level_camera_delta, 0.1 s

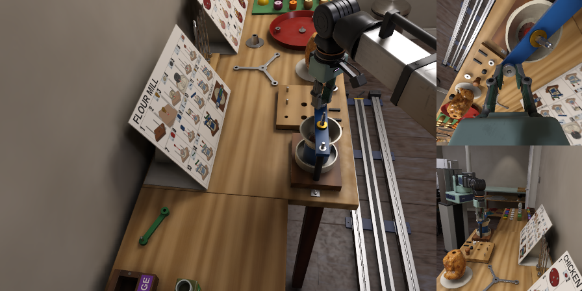R 205 598 637, 0 100 0, -84 0 -54, 24. Camera 779, -8 76 64, 99 11 0

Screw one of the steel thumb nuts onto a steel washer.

R500501500500501500490
